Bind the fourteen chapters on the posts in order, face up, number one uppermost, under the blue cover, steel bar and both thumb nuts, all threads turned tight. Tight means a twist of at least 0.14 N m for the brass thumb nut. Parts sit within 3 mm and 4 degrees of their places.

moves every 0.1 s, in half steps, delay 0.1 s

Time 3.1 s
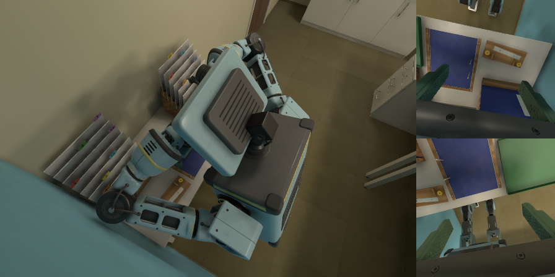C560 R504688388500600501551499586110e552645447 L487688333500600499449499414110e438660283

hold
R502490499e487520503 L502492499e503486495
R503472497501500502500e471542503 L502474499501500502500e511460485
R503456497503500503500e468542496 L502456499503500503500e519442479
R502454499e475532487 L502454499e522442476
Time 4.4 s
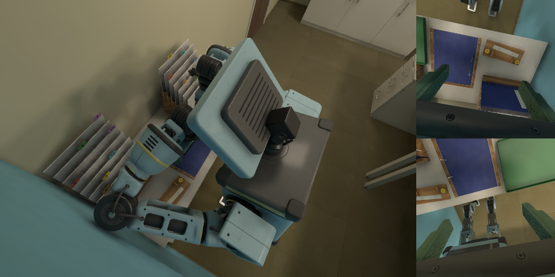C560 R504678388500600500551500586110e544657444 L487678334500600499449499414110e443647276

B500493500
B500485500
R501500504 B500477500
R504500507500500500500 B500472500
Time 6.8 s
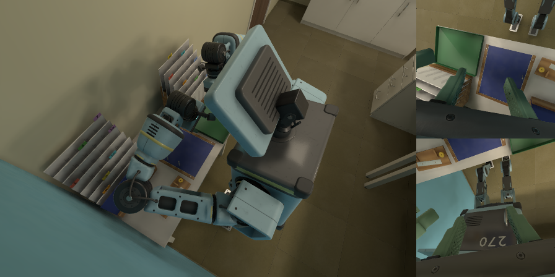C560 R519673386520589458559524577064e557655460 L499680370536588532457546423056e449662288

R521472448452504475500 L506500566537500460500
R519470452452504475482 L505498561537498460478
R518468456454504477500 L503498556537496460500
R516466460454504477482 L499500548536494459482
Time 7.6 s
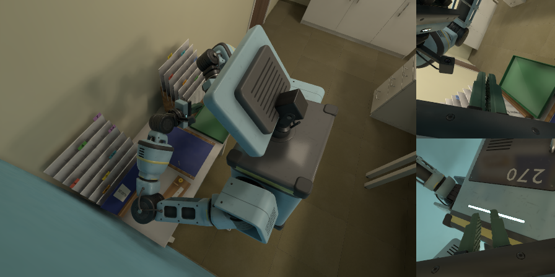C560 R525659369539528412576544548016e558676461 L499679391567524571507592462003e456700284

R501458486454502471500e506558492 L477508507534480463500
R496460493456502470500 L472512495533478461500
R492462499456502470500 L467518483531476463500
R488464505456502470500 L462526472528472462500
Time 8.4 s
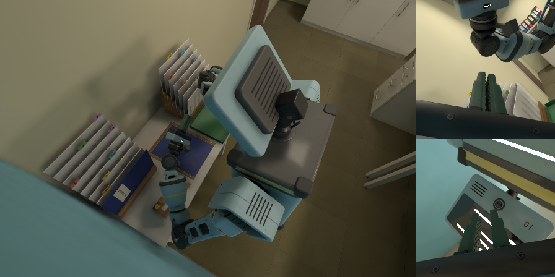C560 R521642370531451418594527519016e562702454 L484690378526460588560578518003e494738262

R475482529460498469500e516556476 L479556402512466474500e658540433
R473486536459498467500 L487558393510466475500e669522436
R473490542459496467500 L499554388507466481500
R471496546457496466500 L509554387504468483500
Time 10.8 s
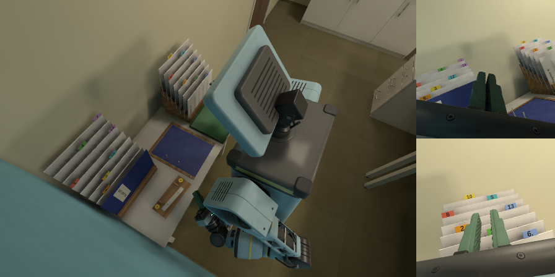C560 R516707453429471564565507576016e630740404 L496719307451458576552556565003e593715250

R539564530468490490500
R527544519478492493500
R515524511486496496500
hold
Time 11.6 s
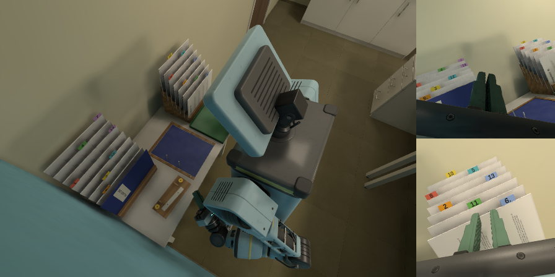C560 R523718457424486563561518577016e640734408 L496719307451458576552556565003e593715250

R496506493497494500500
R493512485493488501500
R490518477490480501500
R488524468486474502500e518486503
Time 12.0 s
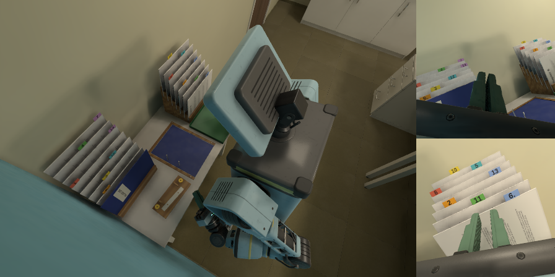C560 R521720455419488558555522581016e641733409 L496719307451458576552556565003e593715250

R488530455480466501500e518484503
R489534444474460501500e525478510
R495540436470456499500
R503540429465454499500
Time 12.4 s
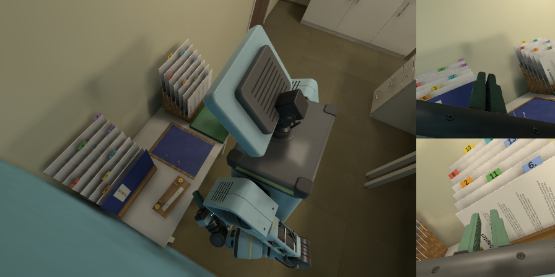C560 R519728442405496532528539588016e647728411 L496719307451458576552556565003e593715250

R512542421459452495500
R521540414454450492500
R532536412451448489500
R542530411450448488500e525462523
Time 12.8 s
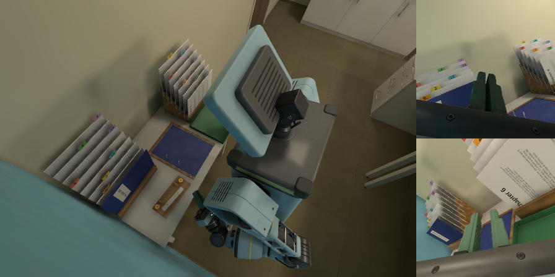C560 R523736424400506494500567574016e653720416 L496719307451458576552556565003e593715250

R552522413449450486500
R559514421449454483500
R562506428450456482500e515464524
R563500435453458482500e513470518
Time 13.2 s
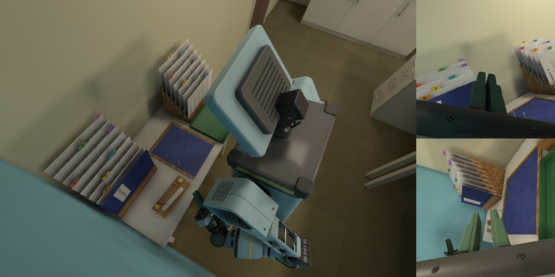C560 R534740408408508461488588545016e657713419 L496719307451458576552556565003e593715250

R562496444456462482500e511472519
R559492455462466483500e508474519
R551488464469472485500e506476516
R540486473475478490500e503482513 L500498500
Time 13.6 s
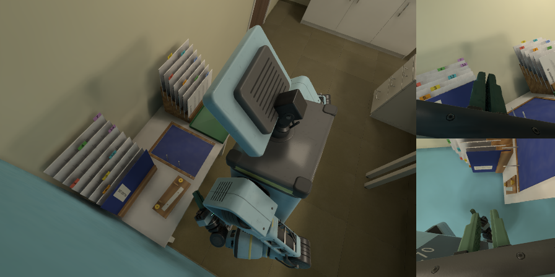C560 R548738396424502434494599510016e660706424 L496719307451457576552556565003e593715250

R533492483479482491500e501490510
R522496489488488495500
R510496494495494497500
hold
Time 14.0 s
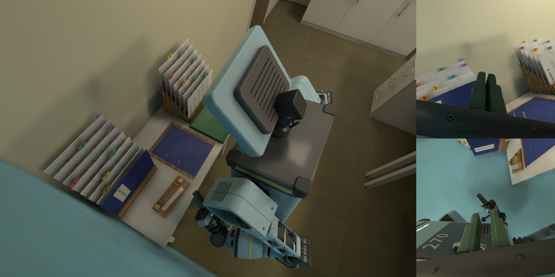C560 R553737393431498428499600499016e660704425 L496719307451458576552556565003e593715250

hold
hold
B500500504
B500500513
B500500523
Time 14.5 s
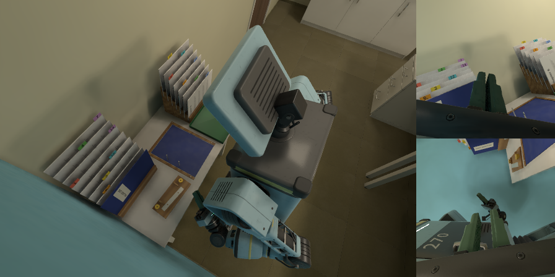C560 R553737393432498427499600498016e659704427 L496719306450458576551556565003e594715250

B501500532
B501499541
B501499549
B501499556
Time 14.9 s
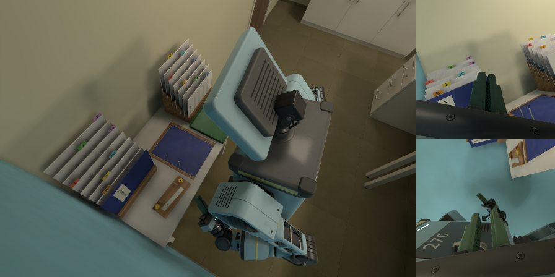C560 R546737391440498420499600498016e646704438 L499719299442458570544556570003e603715254

B501499563
B502499569
B502499573
B502499576
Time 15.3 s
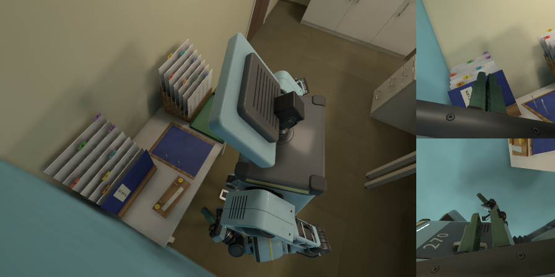C560 R534737386457498410499600498016e622704452 L507719286430458557529556577003e618715264

B501500578
B501500579
B502499579
B502499577
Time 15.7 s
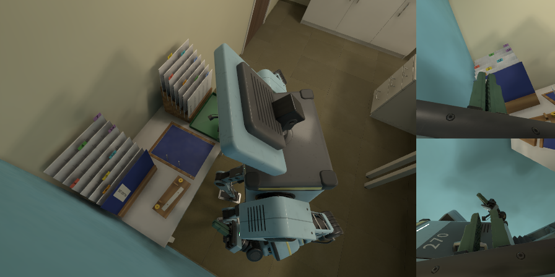C560 R522737376480498402500600498016e590704462 L519719273418458539510556582003e632715278

B501499574
B501499571
B501499566
B501499560
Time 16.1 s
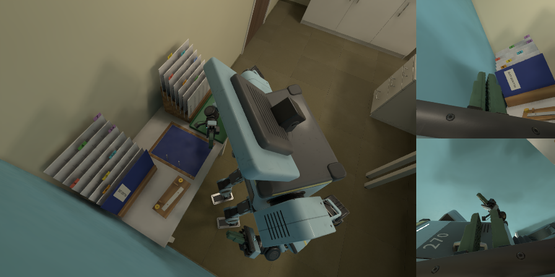C560 R512737365503498400500600498016e561704464 L533719264411458519491556582003e642715294

B501499552
B501499544
B501500535
B501500527
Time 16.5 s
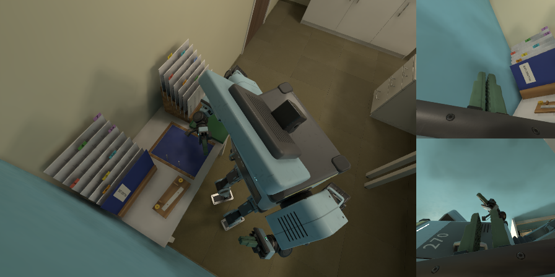C560 R507737358517498401501600498016e545704463 L542719260410458507480556580003e645715303

B501500518
B500500508
hold
hold
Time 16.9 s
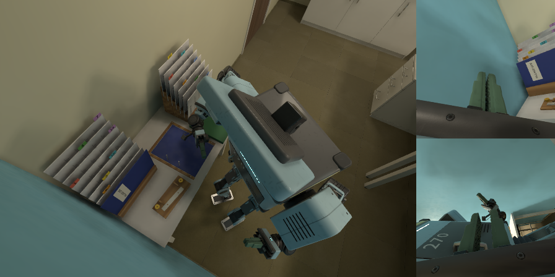C560 R506737354522498403501600498016e537704461 L546719259409458501475556579003e647715308

hold
hold
R489488499503500503500e503500500 L487506503500506500500
R474474501505498506500e500498503 L471512506499514498500
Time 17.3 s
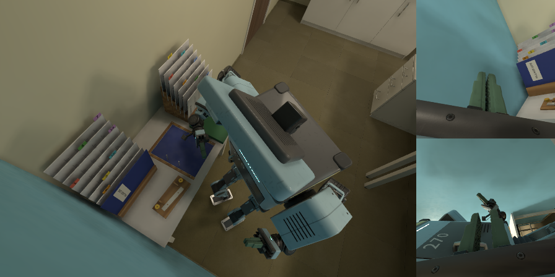C560 R506737354522498403500600499016e538704461 L545719259409458502475556579003e646716307

R456458501512498514500 L452520509497524497500
R440444501518496521500 L434528515497532497500
R423436503525494529500 L417532523496538495500
R410432506529492533500 L407536533493544492500
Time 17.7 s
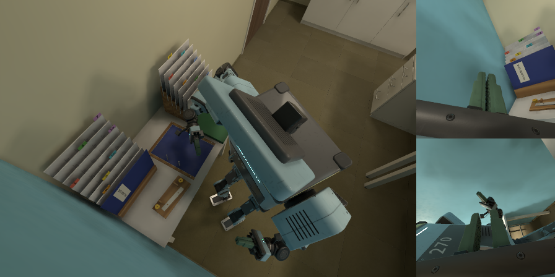C560 R495726355524512404488599510016e527695465 L534724262411459521492558581003e642728289

R403434510530492535500 L402536539492546488500
R401440511529490533500 L403534546491544487500
R398442513529490533500 L403534556490542485500
R397444515530490535500 L406532562488542484500
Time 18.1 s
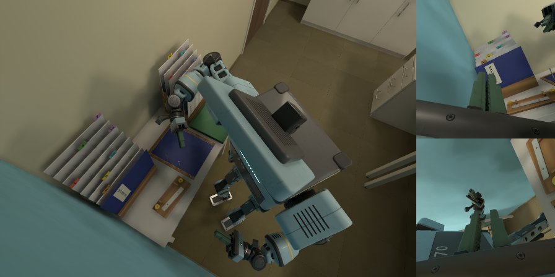C560 R474712357524540412462588529016e507682464 L513732271421468551524562575003e626740264

R397444515531490534500 L408530568486540480500
R397444512531490534500 L409530575483536477500
R400444509531490534500 L414530581480532477500
R400444509531490534500 L420526587480528477500
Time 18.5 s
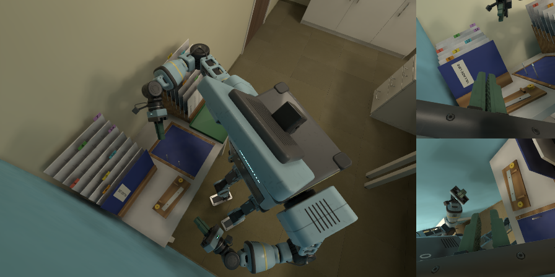C560 R451700360517565426438565544016e490665458 L493739287436485575552563557003e601744247

R400444509531490534500 L425524591480524477500
R399444508533490532500e444420448 L429522595480520480500
R399444505533490532500e451428439 L434520599479516481500
R398448503531490534500 L437518602477512483500
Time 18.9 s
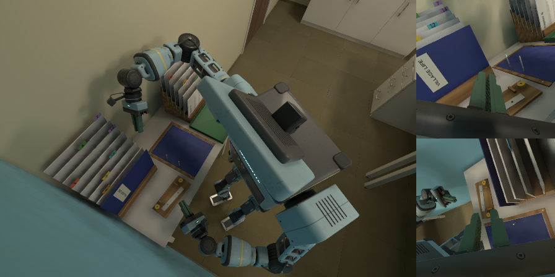C560 R431689362505582443423540551016e481651449 L479744304448504585568561539003e583744244

R402454502530492532500 L442514605477508485500
R410464503529492528500 L446514609478504487500
R428484502522494523500 L449516610478500487500
R446504502516496515500 L453516608477498488500
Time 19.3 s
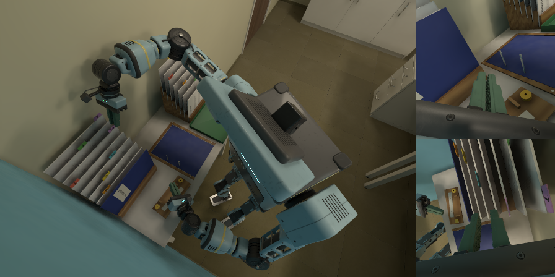C560 R408678362487593466413506550016e471636433 L464749329455526585578558523003e556740252

R467522502509498511500 L460514600478494493500
R484530500505498506500 L468512588479492494500
R496520501 L477508565485492497500
L484504543490494498500
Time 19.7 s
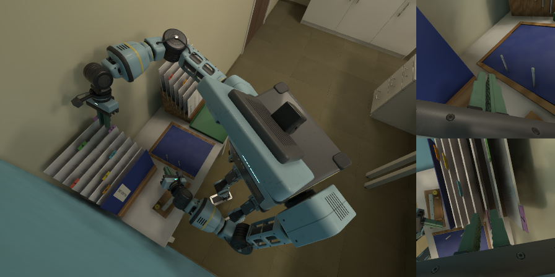C560 R401682363481594472412497548016e469636430 L456752349453542578580557517003e545737267

L494502521
hold
hold
hold
R495510491500500500497
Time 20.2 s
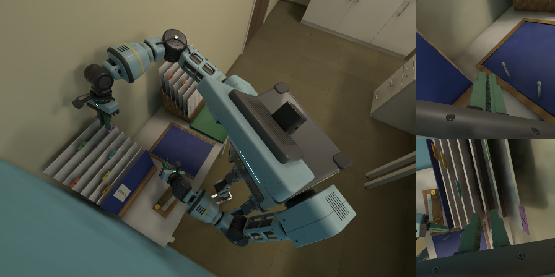C560 R402682362481594472412497548016e469636430 L455753353452545576580557517003e544737270

R490520482
R487532472501500502500
R483536465 L498500501
R485534468500500503500
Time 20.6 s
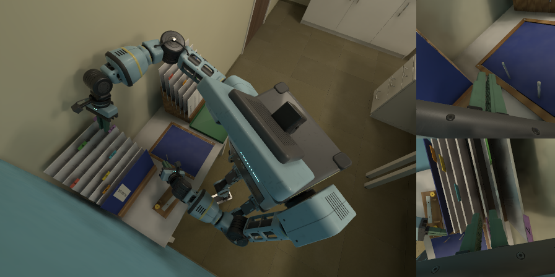C560 R399688358481594472412496548013e466636425 L455753353452545576580557517003e544737270

R488530474 L500500500
R490532479
R492536481
R492538481499502498500
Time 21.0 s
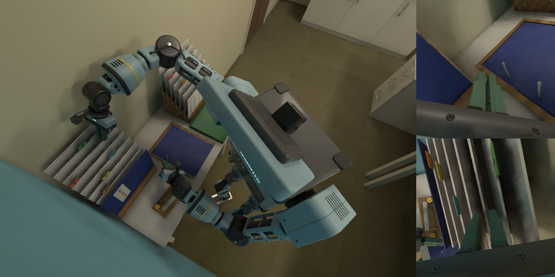C560 R397695352480594472412496548013e463638421 L455753353452544576580557517003e544737270

R494536481
R497532484499500498500
R495524488
R496514493499500498500
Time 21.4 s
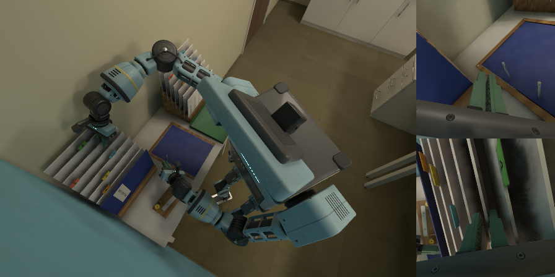C560 R395702349481594471413497549013e461640418 L455753353452545576580557517003e544737270

hold
hold
R501500502500500500487
hold
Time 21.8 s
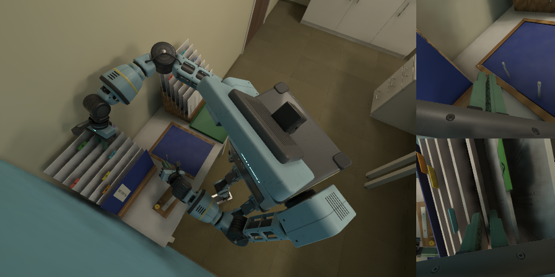C560 R395703348481594471413498549013e460640417 L455753353452544576580557517003e544737270

hold
hold
hold
hold
R500486500
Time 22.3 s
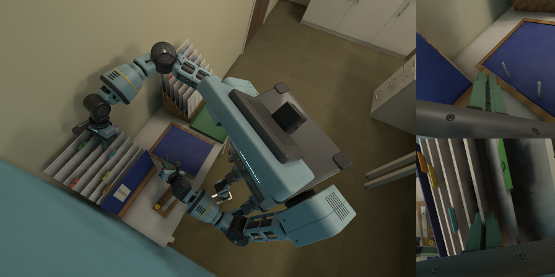C560 R395704348481594471412498548004e460640417 L455753353452544576580557517003e544737270

R500470500
R500456497
R502452499501500502500
R502442499
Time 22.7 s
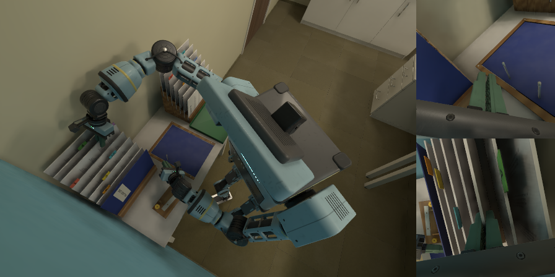C560 R395696348482594472413498548004e461637417 L455753353452544576580557517003e544737270

R502432499500500503500
R502434506497500503500
R506436516494500502500
R510430536490500503500
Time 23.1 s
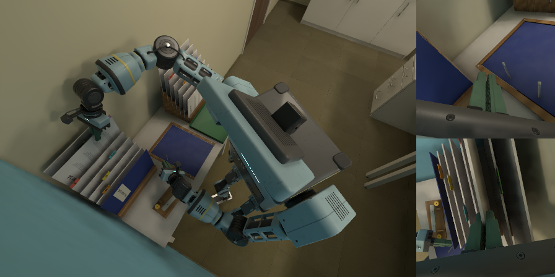C560 R396682349481593470412497548004e464633418 L455753353452544576580557517003e544737270

R514420554483498504500
R522416568477498504500
R527420577474498504500
R534424579471496503500
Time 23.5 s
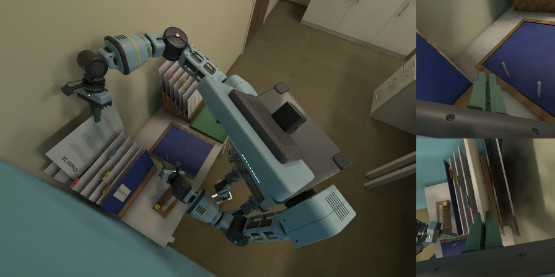C560 R401664363478587456412502547004e472634433 L455753353452544576580557517003e544737270

R540436574467496502500
R543454563463498500500
R547474552462500498500
R551498538459500498500
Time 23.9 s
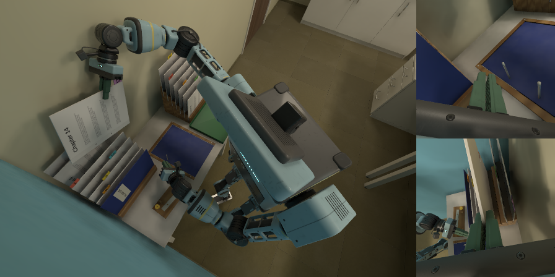C560 R410653378479572434411514544004e483646450 L455753353452544576580557517003e544737270

R555518527456502495500
R555540518455504494500
R557554511454506492500e569616544
R562570505455508491500e585620535
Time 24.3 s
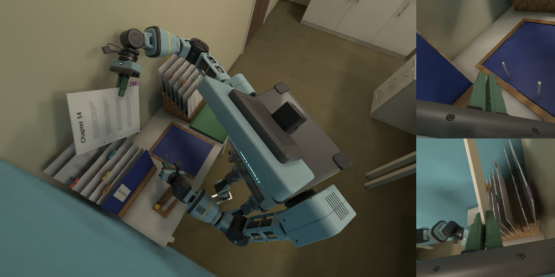C560 R422661382478547414413531539004e496670461 L455753353452545576580557517003e544737270

R568578505455512491500
R572584507458514488500
R575580507463518487500
R577582510467520486500e632602479
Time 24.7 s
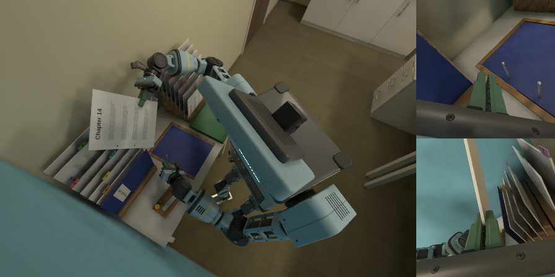C560 R438679383470520407421550536004e520698463 L455753353452545576580557517003e544737270

R580582516469520485500e643584467
R580578523470522484500
R580576526473522481500
R580578529475522480500
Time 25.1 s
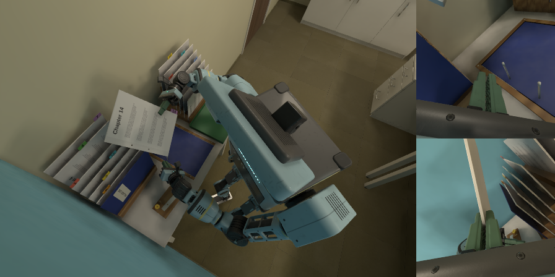C560 R456696388456504410435567535004e553714452 L455753353452544576580557517003e544737270

R580578532475522477500e646522415
R580580532475522474500e637502411
R577580531474522472500e617488413
R570582527475522468500
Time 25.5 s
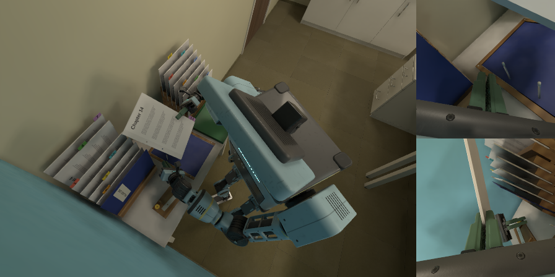C560 R473714395440497420455584530004e583716432 L455753353452544576580557517003e544737270

R565584521477520467500
R560586509477518464500
R557584499477516464500
R552586490480514464500
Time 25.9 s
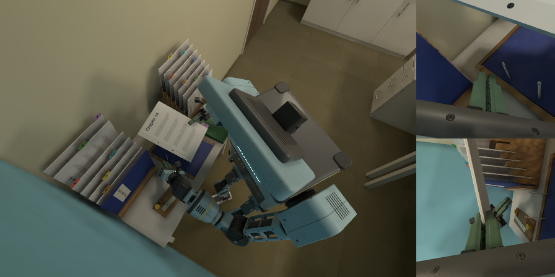C560 R487733397429502430484597519004e598710417 L455753353452545576580557517003e544737270

R544586484481514466500e525482468
R531576484486510475500
R518564490492504488500
R507550496496500495500
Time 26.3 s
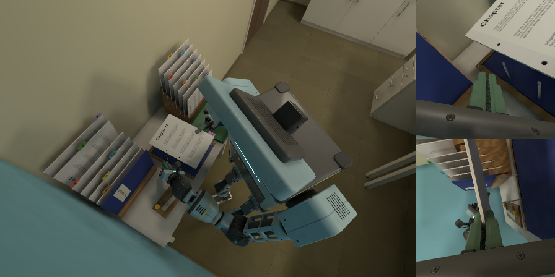C560 R494750394425509435504599509004e601709411 L455753353452545576580557517003e545736270

R502534499
R500518500
hold
hold
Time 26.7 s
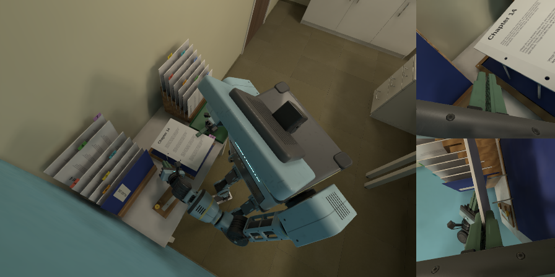C560 R494755394425510434505599509004e600711411 L455753353452544576580557517003e545736270

hold
R489500499
R483504499
R487502498
hold
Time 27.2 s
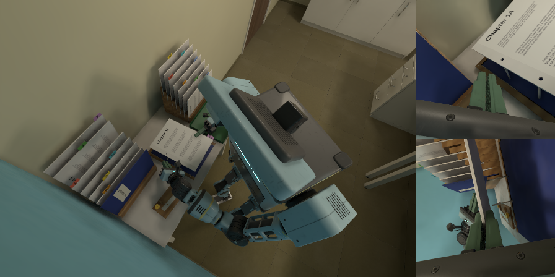C560 R492756394425510434505599509004e598712412 L455753353452545576580557517003e545736270

hold
hold
R501504502
R501508502
R500510500
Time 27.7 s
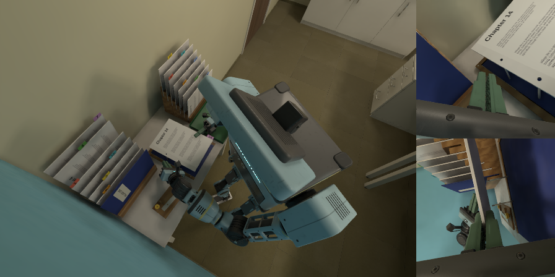C560 R492756394425510434505599509004e598713412 L455753353452545576580557517003e545736270

R500510500
R500510500
R500512500
hold
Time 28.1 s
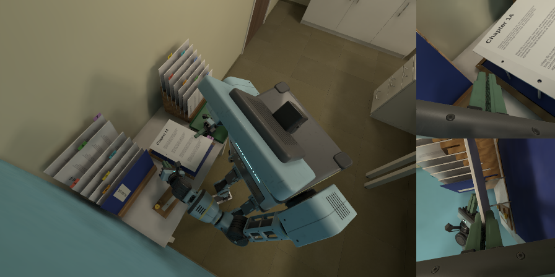C560 R492759394425509434504600508004e597715411 L455753353452544576580557517003e545736270

hold
hold
R500504497506500498500
R499508496512500495500
